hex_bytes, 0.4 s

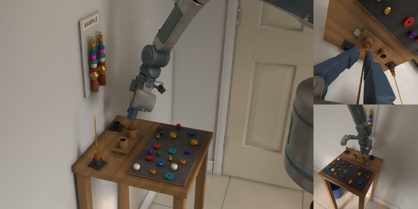R -85 710 1300, -35 94 -1, 2 0 -100, 17. Base. Camera 1609, 0 45 89, 100 -1 0

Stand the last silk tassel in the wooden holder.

84C85E689807803803C71800800800
